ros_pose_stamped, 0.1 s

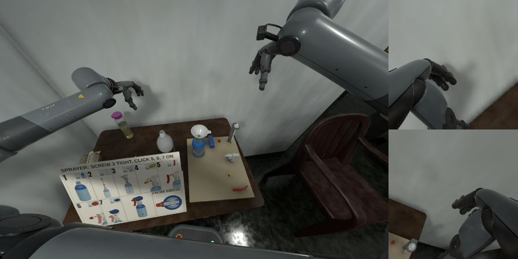R 599 -178 452, -1 0 -100, 100 1 -1, 96, tips 17 -13 122, 29 106 123, 6 107 125, -18 107 121. L 622 336 302, 19 -17 -97, -98 -4 -18, 72, tips 16 -2 123, 28 -91 125, 6 -91 125, -13 -40 66. Base. Head 6 49. Camera 128 8 680, 66 7 -75, 10 -100 0
right_pose: {position: {x: 0.5994, y: -0.1780, z: 0.4516}, orientation: {x: -0.705, y: -0.709, z: 0.003, w: 0.003}}
right_gripper: {position: 0.0960}
right_thumb: {thumb_x: 0.0169, thumb_y: -0.0128, thumb_z: 0.1219}
right_index: {index_x: 0.0291, index_y: 0.1060, index_z: 0.1235}
right_middle: {middle_x: 0.0056, middle_y: 0.1071, middle_z: 0.1246}
right_ring: {ring_x: -0.0180, ring_y: 0.1069, ring_z: 0.1210}
left_pose: {position: {x: 0.6217, y: 0.3355, z: 0.3020}, orientation: {x: -0.710, y: 0.692, z: -0.129, w: 0.002}}
left_gripper: {position: 0.0723}
left_thumb: {thumb_x: 0.0164, thumb_y: -0.0020, thumb_z: 0.1234}
left_index: {index_x: 0.0276, index_y: -0.0908, index_z: 0.1247}
left_middle: {middle_x: 0.0056, middle_y: -0.0908, middle_z: 0.1246}
left_ring: {ring_x: -0.0131, ring_y: -0.0402, ring_z: 0.0663}
base: {forward: 0.0000, left: 0.0000, turn_left: 0.000}
head: {pan: 0.100, tilt: 0.849}

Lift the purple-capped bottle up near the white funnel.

right_pose: {position: {x: 0.5995, y: -0.1779, z: 0.4515}, orientation: {x: -0.705, y: -0.709, z: 0.003, w: 0.003}}
right_thumb: {thumb_x: 0.0168, thumb_y: -0.0127, thumb_z: 0.1219}
right_index: {index_x: 0.0291, index_y: 0.1059, index_z: 0.1235}
right_middle: {middle_x: 0.0056, middle_y: 0.1070, middle_z: 0.1246}
right_ring: {ring_x: -0.0180, ring_y: 0.1068, ring_z: 0.1211}
left_pose: {position: {x: 0.6223, y: 0.3645, z: 0.2904}, orientation: {x: -0.765, y: 0.635, z: -0.104, w: 0.004}}
left_gripper: {position: 0.0719}
left_thumb: {thumb_x: 0.0165, thumb_y: -0.0021, thumb_z: 0.1234}
left_index: {index_x: 0.0275, index_y: -0.0903, index_z: 0.1246}
left_middle: {middle_x: 0.0056, middle_y: -0.0903, middle_z: 0.1246}
left_ring: {ring_x: -0.0132, ring_y: -0.0402, ring_z: 0.0664}
head: {pan: 0.101, tilt: 0.848}
